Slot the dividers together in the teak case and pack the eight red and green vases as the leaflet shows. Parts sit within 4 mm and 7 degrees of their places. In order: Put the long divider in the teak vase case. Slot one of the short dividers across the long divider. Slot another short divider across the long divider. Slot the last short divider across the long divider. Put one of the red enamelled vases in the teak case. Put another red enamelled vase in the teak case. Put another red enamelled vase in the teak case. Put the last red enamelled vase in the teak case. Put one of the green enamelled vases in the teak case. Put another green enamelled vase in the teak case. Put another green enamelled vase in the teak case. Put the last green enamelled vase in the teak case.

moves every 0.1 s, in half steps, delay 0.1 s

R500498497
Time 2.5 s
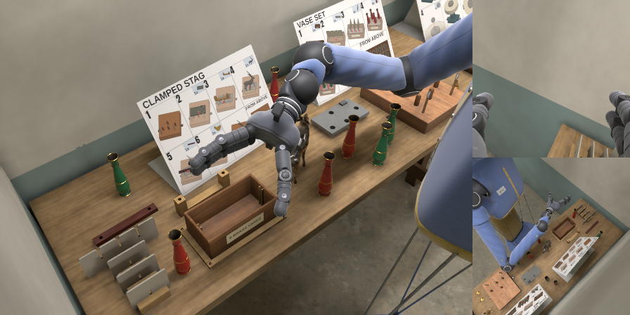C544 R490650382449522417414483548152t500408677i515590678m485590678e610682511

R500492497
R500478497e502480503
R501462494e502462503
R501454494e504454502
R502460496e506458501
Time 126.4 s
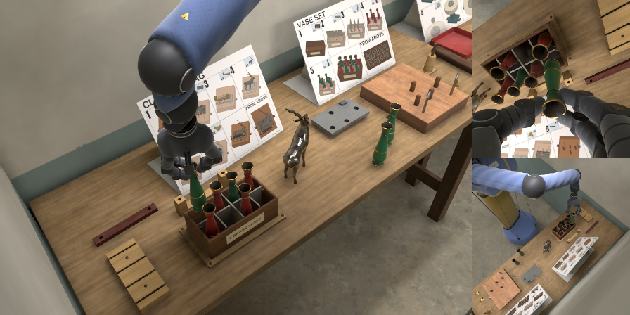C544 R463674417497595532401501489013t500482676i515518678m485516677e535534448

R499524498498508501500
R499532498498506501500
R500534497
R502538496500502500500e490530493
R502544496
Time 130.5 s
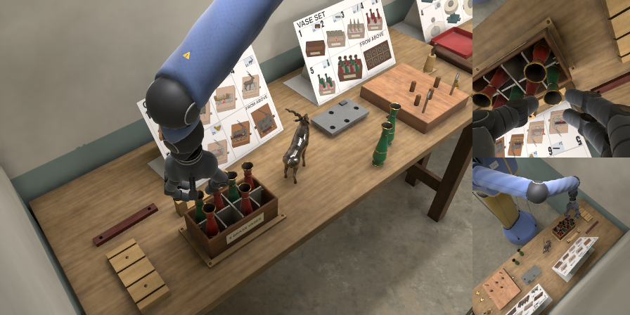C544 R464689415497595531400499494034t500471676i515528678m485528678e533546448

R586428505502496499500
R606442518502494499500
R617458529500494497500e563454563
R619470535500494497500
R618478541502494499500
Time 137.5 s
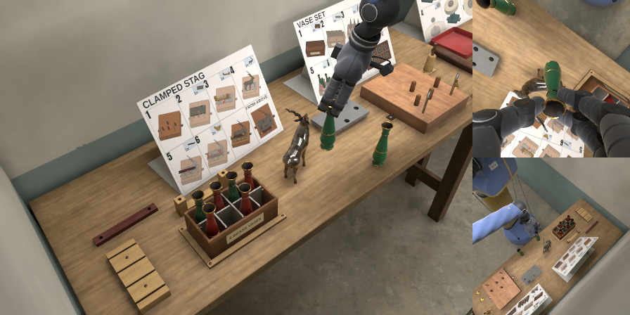C544 R544662455477597511463502407014t500481676i515517678m485517678e642548515

R405478417497460502500e409494486
R401488425497460502500e416504485
R395498431496460505500e418510481
R393514445498464507500e423520481
R399528459499468506500e434536485
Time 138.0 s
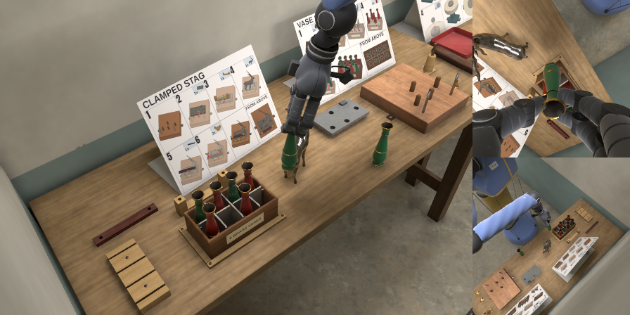C544 R517660435473596500499499400014t500481676i515517678m485517678e614545510

R419542476499476506500e453560491
R447550490499486506500
R476546498
R494536499
R502520499
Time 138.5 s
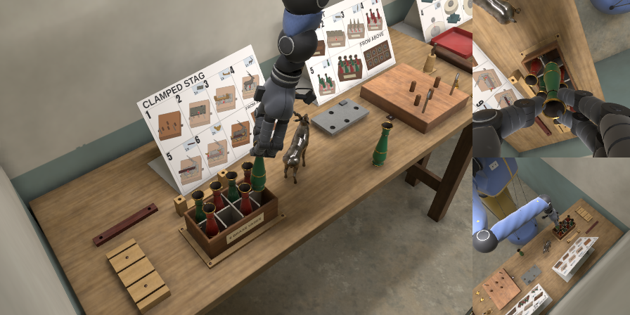C544 R501671431471596495514499401013t500481676i515517678m485517678e600555506

hold
R502498499
hold
hold
hold
R502498499
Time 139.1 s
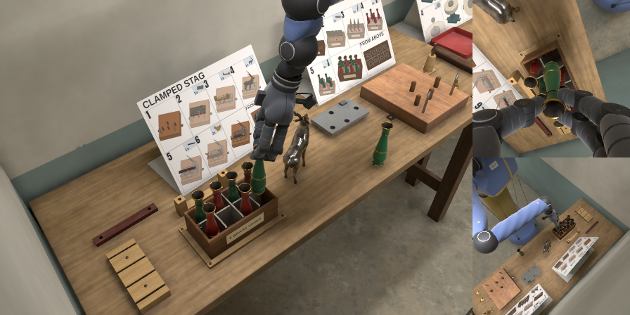C544 R501674431471595495514499401013t500481676i515517678m485517678e600558506

hold
hold
hold
R502510496500500497500
R504522495501498494500
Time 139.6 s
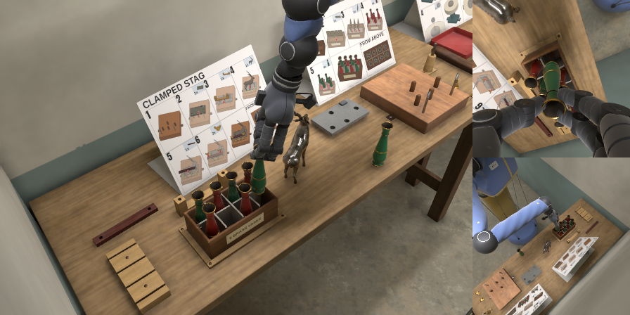C544 R502674431471595495514499401013t500481676i515517678m485517678e601558506

R504532495
R502534496500500497500
R503538498
R502540496e497524500
R502552496
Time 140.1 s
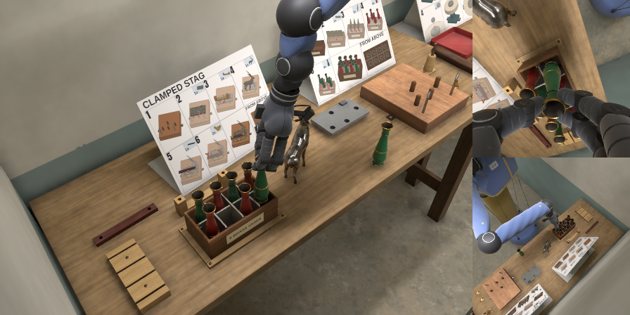C544 R502683431474596495515499401013t500481676i515517678m485517678e598563506

R500558497
R502552499
R500536497
R500516497
hold
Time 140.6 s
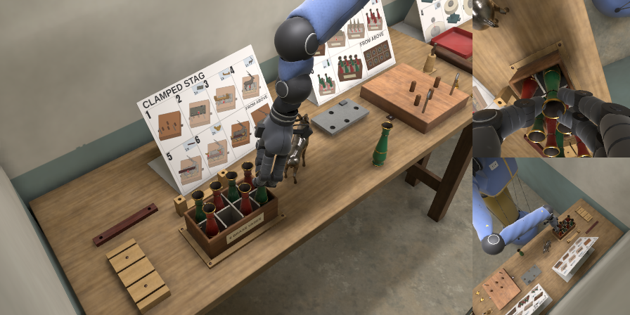C544 R502697431474596495515498401013t500481676i515517678m485517678e597572505

R500496497
Ri500492497
hold
R500502497
R500508497501500502500
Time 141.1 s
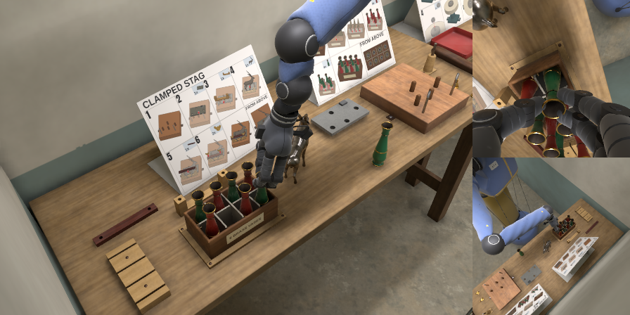C544 R502697431474596495515499401013t500481676i515517678m485517678e597573505

R500508497
R500504497
hold
hold
hold
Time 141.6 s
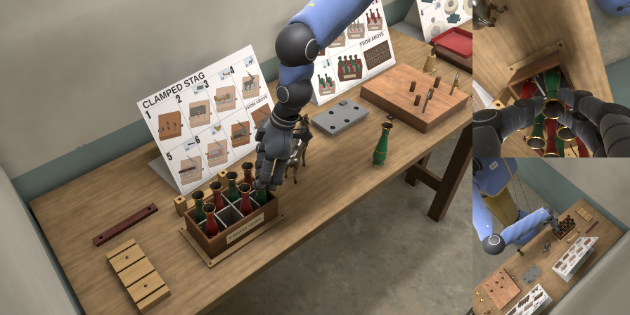C544 R502699431473596495515499401013t500481676i515517678m485517678e597574505

R500500497t500503499i500496499m500498499
Rt500499500i500499500m500499500
Rt500498500i500502500m500502500
Rt500497500i500503500m500503500
Rt500497500i500505500m500505500
Rt500494500i500507500m500507500
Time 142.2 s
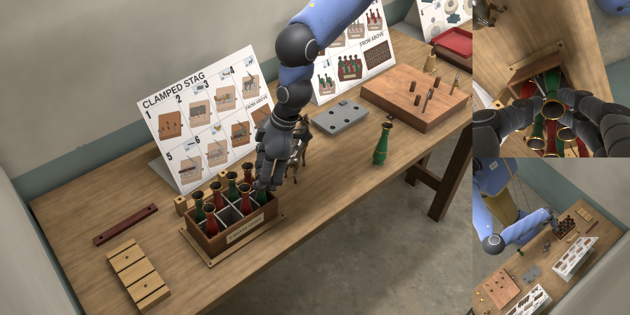C544 R502700431473596495515499401016t500479676i515517678m485518678e597574505

Ri500506500m500506500
Ri500505500
hold
hold
hold
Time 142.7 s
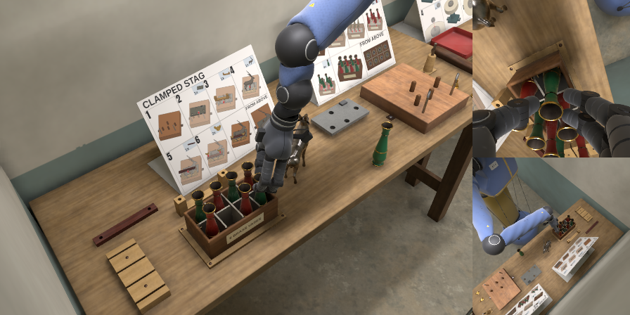C544 R502700431473596495515499401030t500473676i515526678m485526678e597574505

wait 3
R500478497e501482502
R503458498
R506440498
R514434499502504499500t500496500i500503500m500504500
R535424504502512499500
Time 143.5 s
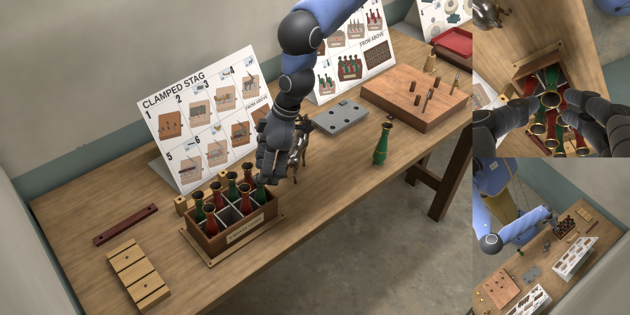C544 R503691431473596495514499401031t500473676i515526678m485526678e598569505

R560420510502520499500e546452518
R587430522502528499500e570452523
R606446531502532499500i500501500e588466527
R617466542502534499500e603480527
R616478551503536500500e612488526
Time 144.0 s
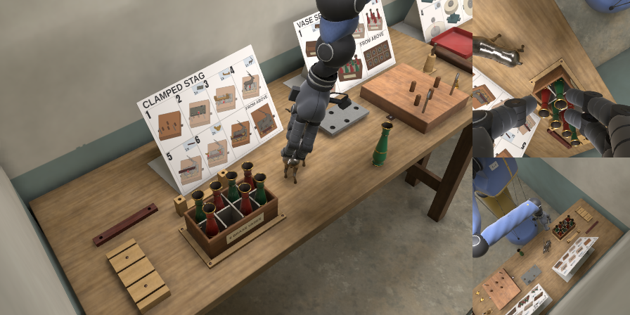C544 R524673437472596503492501400038t500469676i515529678m485529678e613558510

R617500555503536500500e620506523
R613504557503534500500e626508518
R613514560503534500500e632520513
R610520563502534503500e643524507
R608528564504534505500e648528501
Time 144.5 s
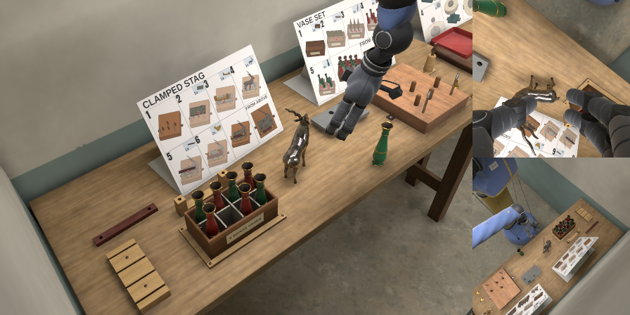C544 R554674454473595513461501408038t500469676i515529678m485530678e644558516

R607536565504534505500e652534493
R605538563504534505500e656536480
R601542561503532508500e658534471
R592542556503526508500e651524461
R581540547504520505500e634526462
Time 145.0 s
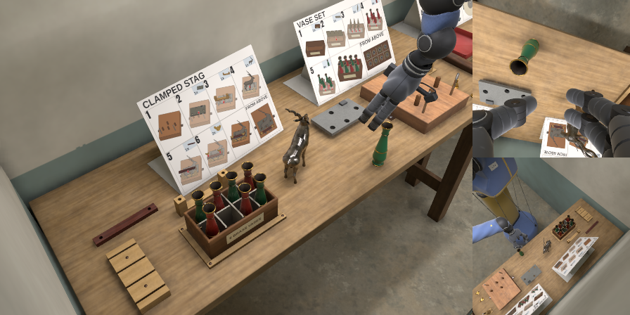C544 R581685472473593523435500424038t500469676i515529678m485530678e683565513

R558526534501512502500e602516463
R540520520
R520512507
hold
hold
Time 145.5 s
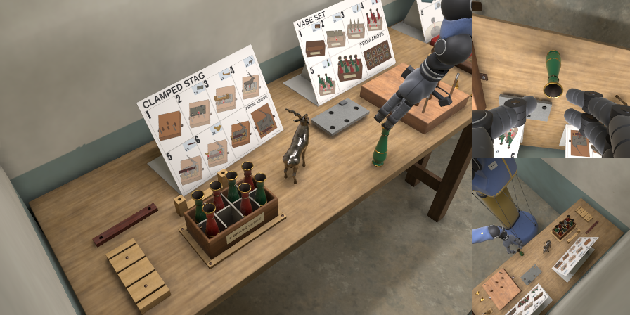C544 R593691479473593526430500429038t500469676i515530678m485530678e704569506

R499498496
R499500496501502502500
R499508496
R501518494
R499528496502500499500
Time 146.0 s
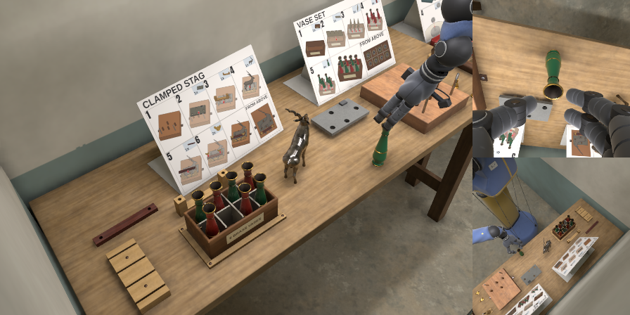C544 R593693479473593526429499429038t500469676i515530678m485530678e705570506

R499532496t500503500i500496500m500496500
R500530497t500511500i500488500m500488500
R500522497
R502510496t500511500i500488500m500488500
Rt500501500i500499500m500499500
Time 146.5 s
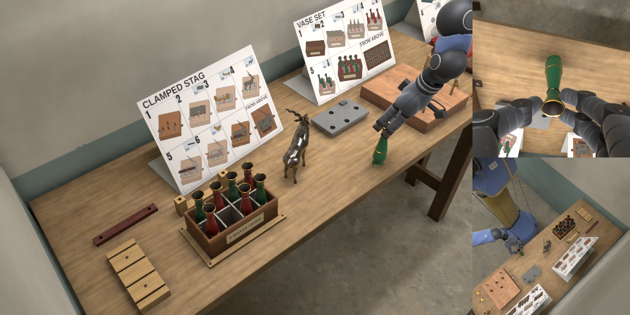C544 R593701479474593527429500429019t500478676i515520678m485520678e702572507

Rt500502499i500498499m500498499
Rt500505497i500497497m500496497
Rt500507497i500495497m500495497
Rt500508497i500494498m500494498
Rt500507498
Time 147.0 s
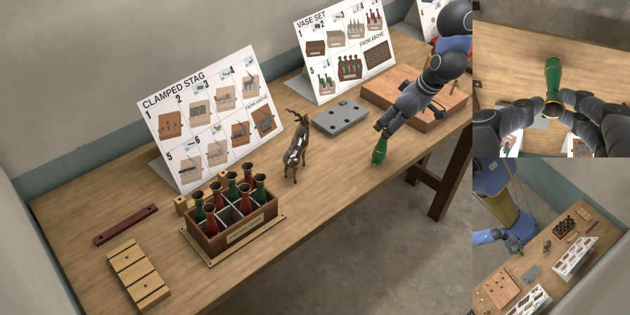C544 R593701479473593527429500429015t500480675i515518677m485518677e702572507

hold
hold
Rm500494498
R499496496
R498494494
hold
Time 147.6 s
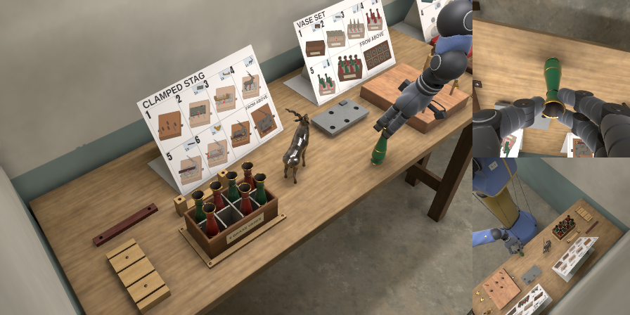C544 R593701478473593527429500429014t500481675i515517677m485518678e702572507

hold
hold
R500478497
R498454497
R481430492500498500500
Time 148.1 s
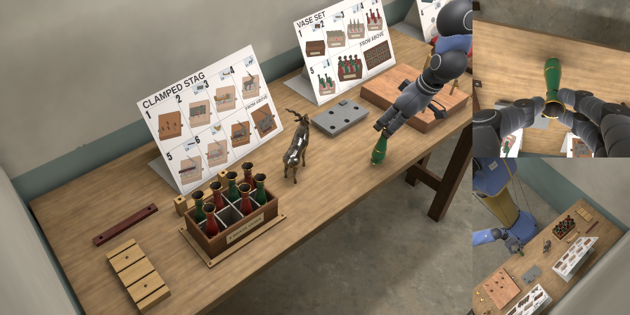C544 R593700478473593527429500429014t500481676i515517677m485518678e702572507

R461418482499494498500e467470512
R430416467499488496500e416466531
R405422457500482493500e378464537
R392432446500478493500e356462535
R391438442498476494500e358458527
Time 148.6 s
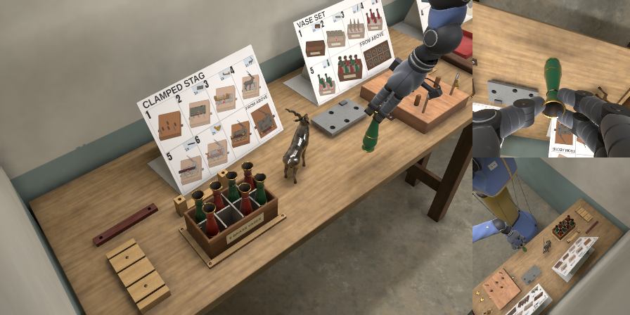C544 R580680473473593524436501423014t500481676i515517677m485518677e686565512

R396440438499474496500e369462516
R399438436499474496500e375460507
R399440433499474496500e376460501
R400446430499474496500e381462495
R395446431498474497500e385462487
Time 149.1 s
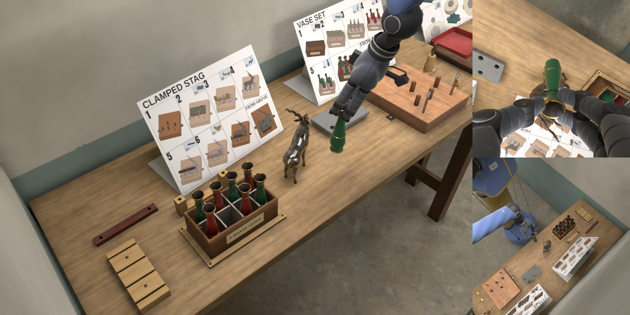C544 R552666457472595516455502411014t500481676i515517677m485518677e648553516

R397450430498474497500e394464482
R397452430497474500500e404470479
R399454429497474500500e406474475
R397458430499474498500e404480472
R394466429499474498500e403488468
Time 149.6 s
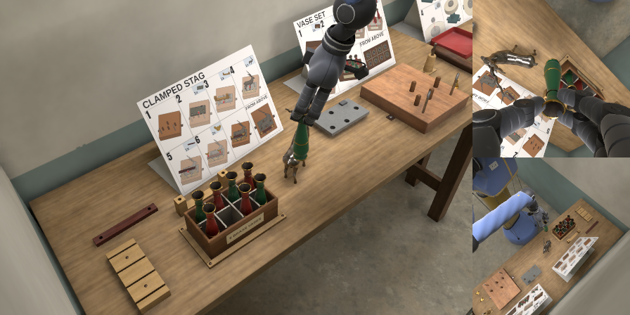C544 R524654439472596508478502402014t500481676i515517677m485518677e616543510

R391476432498474501500e408494464
R389488433498474501500e414498465
R392508436497474502500e414518462
R399530443497476502500e422534466
R422548459500482503500
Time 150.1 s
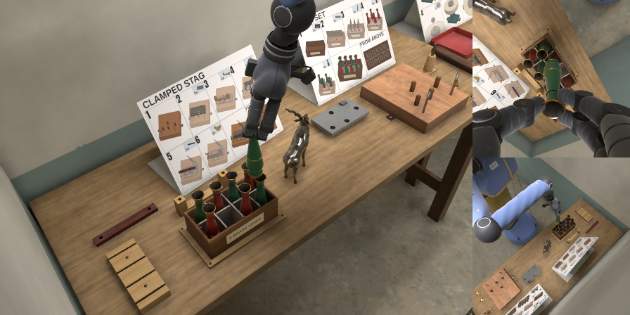C544 R495650421472596500502500400014t500481676i515517677m485518677e588541499

R445560474500486503500
R469572486500490503500
R485578494
R495566496e498550504
R500546497e504530505
